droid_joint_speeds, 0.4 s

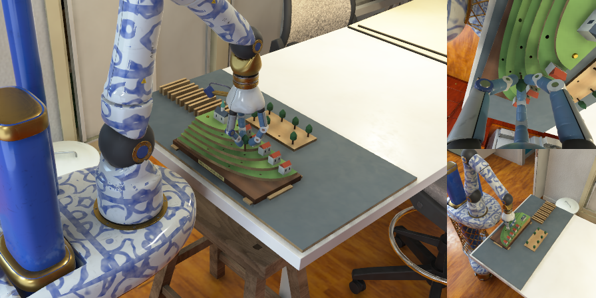R joints -3 5 -2 130 -3 44 3, 386 -7 93, 2 -4 -100, 100 0 2, 14, tips 0 -15 146, 12 7 146, -14 8 146. Torso joints 583. Base. Camera -459 -866 864, 56 62 -55, 76 -65 4

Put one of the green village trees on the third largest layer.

[0.01, 0.02, 0.00, 0.03, 0.01, -0.06, -0.01, 1.00, 0.000, 0.000, 0.000, 0.000, 0.000, 0.000, 0.000, 0.000, 0.000, 0.000, 0.000, 0.000, 0.000]
